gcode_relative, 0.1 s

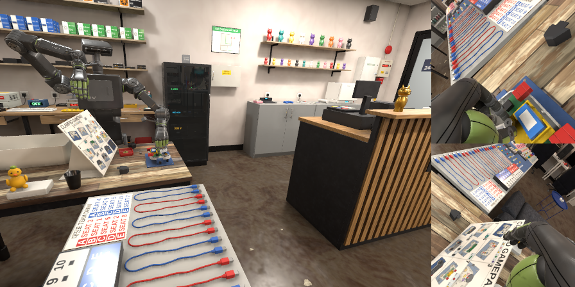R 424 -44 1106, 0 0 -100, 100 0 0, 96, tips 15 -12 123, 21 106 124, 4 106 125, -13 107 122, -28 104 102. L 598 309 805, -1 1 -100, -97 23 1, 2, tips 19 -35 124, 16 -59 125, 6 -44 70, -9 -40 62, -21 -40 56. Base. Camera 1747 137 1244, -86 40 -32, 41 91 4

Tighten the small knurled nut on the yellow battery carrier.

T1 G91 G1 X0.2 Y-0.4 Z-0.1
T2 G91 G1 X-0.1 Y2.3 Z0.2 A0.0 B0.0 C6.9 S3.1
T2 M100 (thumb) -0.2 -2.1 0.2
T2 M100 (index) -0.6 2.6 0.0
